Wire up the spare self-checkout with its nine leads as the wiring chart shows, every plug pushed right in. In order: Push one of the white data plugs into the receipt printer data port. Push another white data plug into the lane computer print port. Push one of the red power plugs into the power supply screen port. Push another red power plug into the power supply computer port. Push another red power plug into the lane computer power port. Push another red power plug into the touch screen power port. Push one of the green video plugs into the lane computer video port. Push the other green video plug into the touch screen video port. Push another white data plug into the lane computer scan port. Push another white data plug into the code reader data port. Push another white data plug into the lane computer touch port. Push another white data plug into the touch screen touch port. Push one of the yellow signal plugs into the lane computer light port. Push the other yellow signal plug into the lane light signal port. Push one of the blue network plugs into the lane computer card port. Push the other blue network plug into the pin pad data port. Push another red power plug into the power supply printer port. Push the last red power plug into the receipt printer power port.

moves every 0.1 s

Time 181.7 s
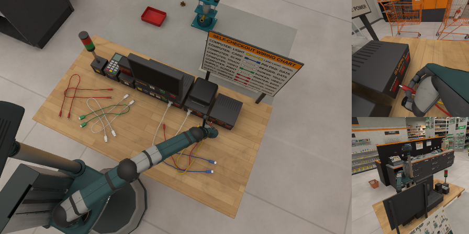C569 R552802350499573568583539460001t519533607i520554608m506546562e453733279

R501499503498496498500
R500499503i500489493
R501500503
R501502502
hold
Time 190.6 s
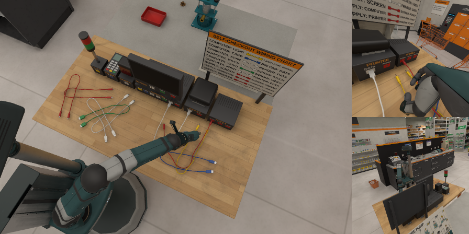C569 R519788335488593536599510507013t517527606i518566608m506544575e431695268

R472498496491483494500
R472499497491484495500
R472499497492484494500
R472498496492484494500
R472498496492483494500
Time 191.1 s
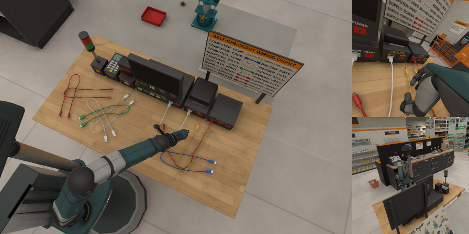C569 R505787332491598518594502535013t517527606i518566608m506544575e423689265

R472498496491483494500
R473499497492484494500
R476499497493486495500
R481499498495489496500
R487499499496492497500
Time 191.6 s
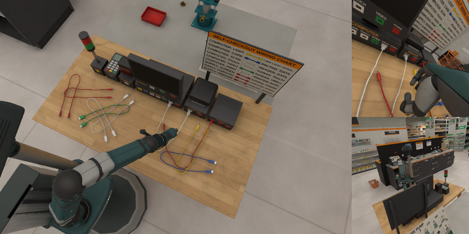C569 R492787329499600504581499558013t517527606i518566608m506544575e416684262

hold
R497500500
R499500500
hold
hold
B500500501
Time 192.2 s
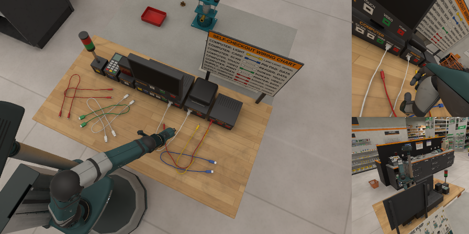C569 R491787329500600502579499561013t517527606i518566608m506544575e415683262

B500500503
B500500503
B493500502
B480500501
B463500501
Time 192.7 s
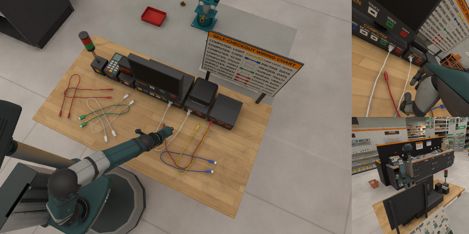C569 R486787332499600502579499561013t517527606i518566608m506544575e411683263

B451500501
B445500501
B446500501
B454500501
B467500501
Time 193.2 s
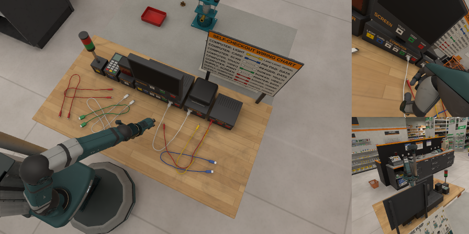C569 R462787343500600502579499562013t517527606i518566608m506544575e388683274

B484500501
B496500507
B501500519
R499500501 B501500534
B500500549
